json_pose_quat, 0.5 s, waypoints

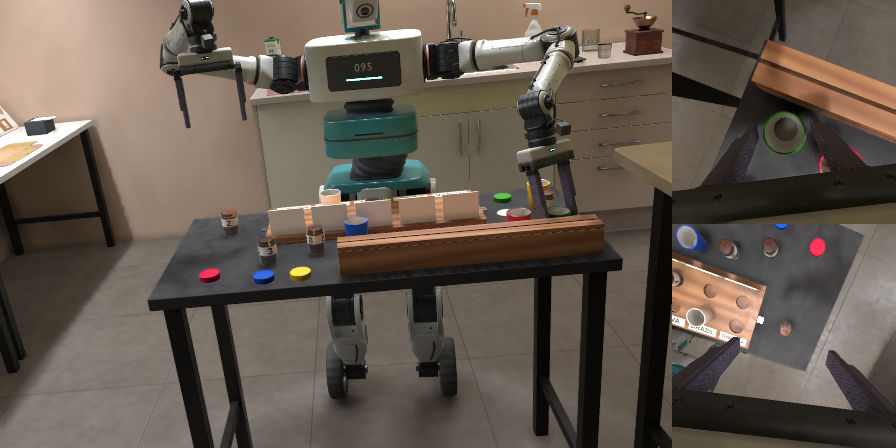R 400 -360 320, 0 0 -100, 28 -96 0, 128. L 522 448 57, 25 18 -95, 58 -82 0, 77. Base. Camera 1987 126 642, -92 -12 -36, -9 99 -10
{"right": {"position": [0.400, -0.360, 0.320], "rotation": [0.000, -0.990, -0.139, 0.000], "gripper": 0.128}, "left": {"position": [0.522, 0.448, 0.057], "rotation": [0.046, -0.942, -0.299, -0.149], "gripper": 0.077}, "base": [0.000, 0.000, 0.000]}

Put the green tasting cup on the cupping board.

{"right": {"position": [0.401, -0.360, 0.320]}, "left": {"rotation": [0.046, -0.942, -0.298, -0.149], "gripper": 0.054}}
